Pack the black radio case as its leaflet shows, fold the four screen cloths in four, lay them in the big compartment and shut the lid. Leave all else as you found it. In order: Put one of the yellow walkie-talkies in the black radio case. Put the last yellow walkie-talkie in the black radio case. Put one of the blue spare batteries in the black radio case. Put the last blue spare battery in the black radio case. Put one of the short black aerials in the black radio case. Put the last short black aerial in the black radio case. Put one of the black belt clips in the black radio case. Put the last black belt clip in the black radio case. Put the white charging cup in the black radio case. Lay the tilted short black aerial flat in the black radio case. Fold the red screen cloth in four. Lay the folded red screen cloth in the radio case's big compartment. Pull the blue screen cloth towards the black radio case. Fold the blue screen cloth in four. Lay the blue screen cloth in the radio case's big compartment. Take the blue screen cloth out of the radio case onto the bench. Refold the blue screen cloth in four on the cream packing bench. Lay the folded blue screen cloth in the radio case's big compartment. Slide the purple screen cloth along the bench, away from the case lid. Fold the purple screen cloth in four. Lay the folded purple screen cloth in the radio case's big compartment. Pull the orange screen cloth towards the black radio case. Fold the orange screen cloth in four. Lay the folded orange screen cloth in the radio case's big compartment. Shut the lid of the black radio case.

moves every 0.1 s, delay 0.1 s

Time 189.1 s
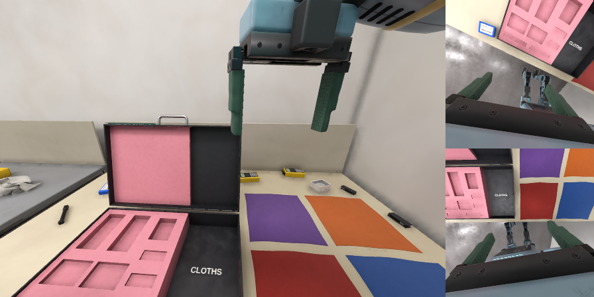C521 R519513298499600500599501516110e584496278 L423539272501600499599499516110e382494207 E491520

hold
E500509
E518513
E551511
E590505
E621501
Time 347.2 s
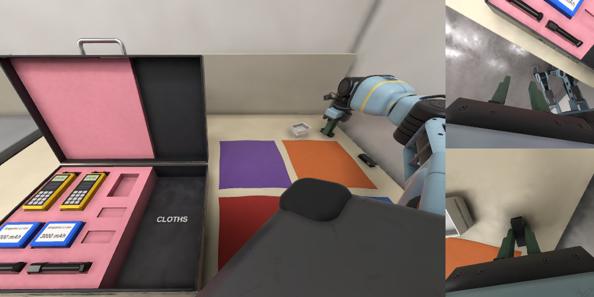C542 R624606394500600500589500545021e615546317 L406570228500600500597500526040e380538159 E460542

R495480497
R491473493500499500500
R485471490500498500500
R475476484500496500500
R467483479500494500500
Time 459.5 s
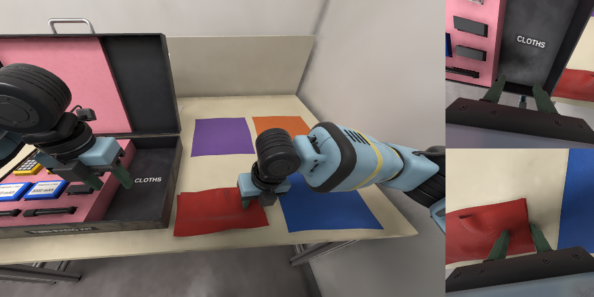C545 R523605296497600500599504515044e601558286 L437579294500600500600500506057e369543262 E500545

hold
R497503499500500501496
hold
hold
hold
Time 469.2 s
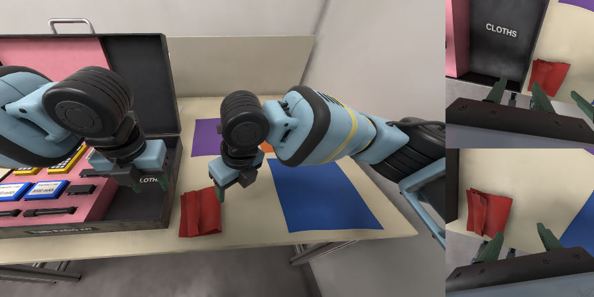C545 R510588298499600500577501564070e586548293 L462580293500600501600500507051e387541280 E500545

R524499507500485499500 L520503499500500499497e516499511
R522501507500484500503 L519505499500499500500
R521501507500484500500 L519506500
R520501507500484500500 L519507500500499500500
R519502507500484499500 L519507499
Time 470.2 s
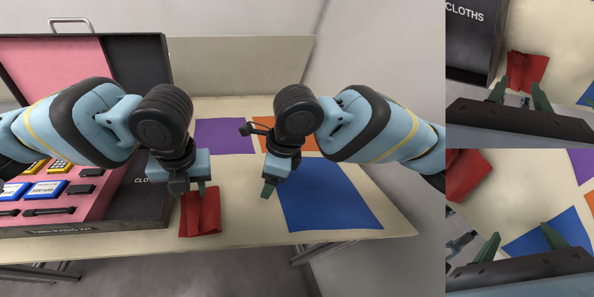C545 R532589305500600500528500596084e606549285 L482586293500600500599500511048e406543290 E500545

R520502506500484500500 L519507499500499500500
R520502506500484500500 L519506500500499500500
R518501506500486500500 L517506500500499500500
R516501506501487499503 L515506500500499500497
R512501504501490499500 L512504499500499500500
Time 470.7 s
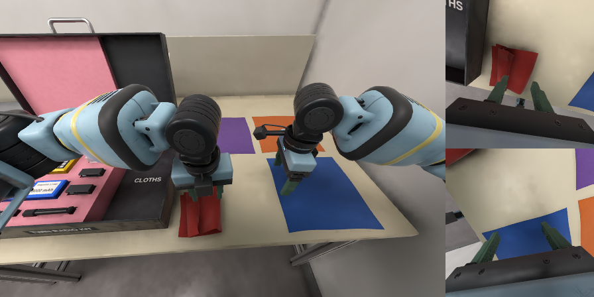C545 R542589309500600500500500600090e613550280 L492589292500600500599500513045e415544294 E500545

R509501502500493500500 L509503500
hold
R501500501500499500500
hold
hold
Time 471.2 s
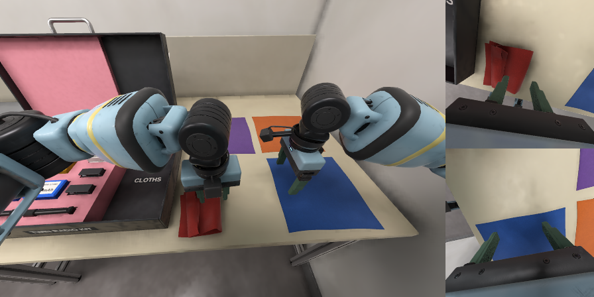C545 R545589309500600499493501600090e614550279 L494590292500600500599500513045e418545294 E500545

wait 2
L500504500
L500509500500500501500
L499515500500501502500
L499519499500502502500
L499520499500502502500e503506500
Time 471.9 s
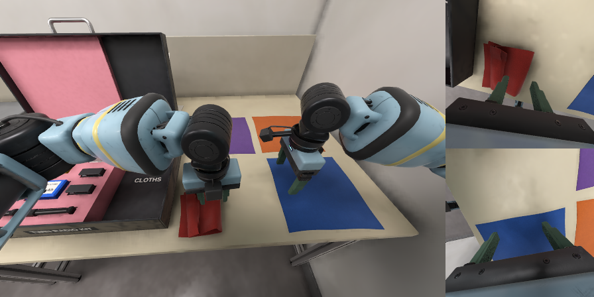C545 R545589309500600500493500600090e614550279 L494595292498600500599502512045e418548294 E500545

L499519500500502503500
L499515501
L500510500499501501500
L500505500
hold
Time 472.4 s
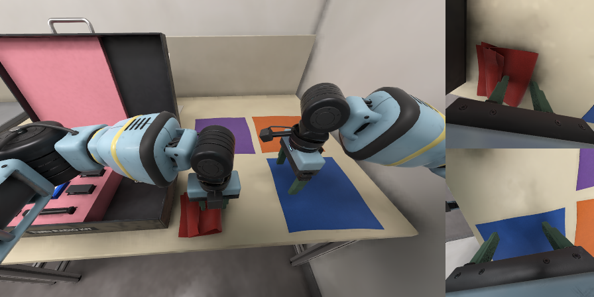C545 R545590309500600500493500600090e614550279 L494603292494600499599506509045e419550294 E500545

hold
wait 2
L500502500
L500503500
L499503500
L499503500
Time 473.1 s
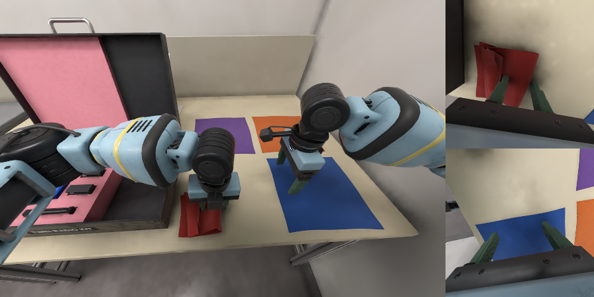C545 R545590309500600499493500600090e614550279 L494604292495600499599505510045e419551294 E500545

L500504500
L500504500
L500503500
L500503500
L500503500
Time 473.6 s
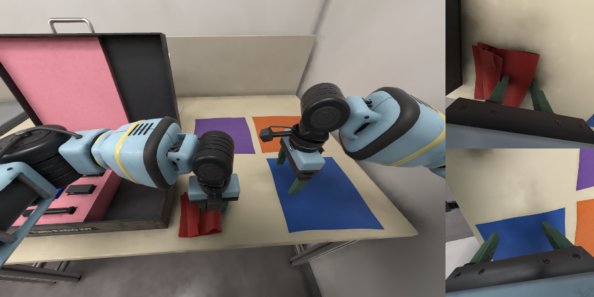C545 R545590309500600500493500600090e614550279 L494605292495600499599505510045e419552294 E500545

L500503500500500500496
L499504500
hold
L500503500500500500500
hold
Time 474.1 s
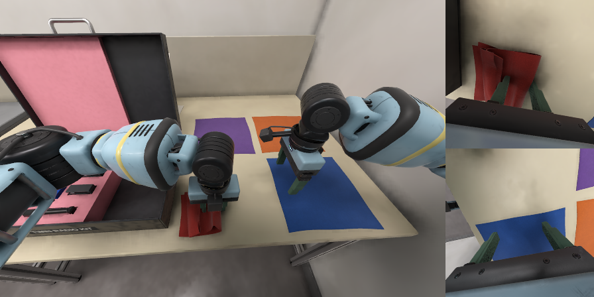C545 R545590309500600500493500600090e614550279 L493606292494600499599506510041e419552294 E500545

hold
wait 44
L500502500500500500493
hold
L500503500
hold
